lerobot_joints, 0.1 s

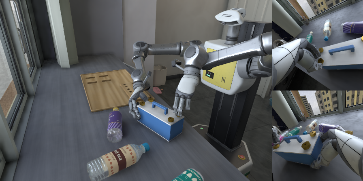R joints 80 49 -92 103 25 -11 132, 673 62 40, -17 80 -58, 98 20 0, 84, tips 10 1 134, 27 104 137, 8 99 136, -11 46 60. L joints 119 66 -111 128 75 -79 122, 610 221 121, 0 -1 -100, -80 -59 1, 25, tips 15 -30 134, 25 -71 135, 7 -72 135, -11 -44 71. Torso joints 481. Base. Camera 1076 702 521, -43 -79 -43, -88 48 0
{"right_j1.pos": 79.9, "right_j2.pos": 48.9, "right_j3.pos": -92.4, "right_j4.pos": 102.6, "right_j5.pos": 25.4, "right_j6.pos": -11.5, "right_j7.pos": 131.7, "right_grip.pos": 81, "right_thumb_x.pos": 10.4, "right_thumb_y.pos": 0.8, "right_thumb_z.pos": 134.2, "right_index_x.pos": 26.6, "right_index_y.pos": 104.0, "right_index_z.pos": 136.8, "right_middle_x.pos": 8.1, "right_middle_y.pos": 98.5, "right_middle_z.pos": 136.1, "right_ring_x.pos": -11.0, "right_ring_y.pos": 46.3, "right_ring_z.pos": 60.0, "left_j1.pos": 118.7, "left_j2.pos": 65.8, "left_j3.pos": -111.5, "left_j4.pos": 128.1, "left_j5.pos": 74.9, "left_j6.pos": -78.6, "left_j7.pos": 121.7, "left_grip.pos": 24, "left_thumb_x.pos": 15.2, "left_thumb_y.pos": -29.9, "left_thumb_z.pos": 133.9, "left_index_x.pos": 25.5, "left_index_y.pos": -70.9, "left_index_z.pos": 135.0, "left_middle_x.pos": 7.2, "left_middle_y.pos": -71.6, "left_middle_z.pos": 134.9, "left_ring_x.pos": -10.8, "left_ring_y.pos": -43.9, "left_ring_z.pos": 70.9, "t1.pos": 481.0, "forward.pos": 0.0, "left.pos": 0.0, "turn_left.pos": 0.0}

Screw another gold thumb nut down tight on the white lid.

{"right_j1.pos": 79.9, "right_j2.pos": 49.0, "right_j3.pos": -92.3, "right_j4.pos": 102.7, "right_j5.pos": 25.3, "right_j6.pos": -11.6, "right_j7.pos": 131.7, "right_grip.pos": 67, "right_thumb_x.pos": 3.4, "right_thumb_y.pos": 32.7, "right_thumb_z.pos": 132.2, "right_index_x.pos": 26.8, "right_index_y.pos": 99.0, "right_index_z.pos": 137.8, "right_middle_x.pos": 7.5, "right_middle_y.pos": 78.4, "right_middle_z.pos": 133.6, "right_ring_x.pos": -11.0, "right_ring_y.pos": 46.4, "right_ring_z.pos": 60.1, "left_j1.pos": 120.1, "left_j2.pos": 57.5, "left_j3.pos": -111.0, "left_j4.pos": 120.6, "left_j5.pos": 89.5, "left_j6.pos": -89.9, "left_j7.pos": 141.5, "left_grip.pos": 24, "left_thumb_x.pos": 15.2, "left_thumb_y.pos": -29.5, "left_thumb_z.pos": 133.9, "left_index_x.pos": 25.5, "left_index_y.pos": -70.9, "left_index_z.pos": 135.0, "left_middle_x.pos": 7.2, "left_middle_y.pos": -71.9, "left_middle_z.pos": 134.9, "left_ring_x.pos": -10.8, "left_ring_y.pos": -43.9, "left_ring_z.pos": 70.4, "t1.pos": 481.3, "forward.pos": 0.0, "left.pos": 0.0, "turn_left.pos": 0.0}
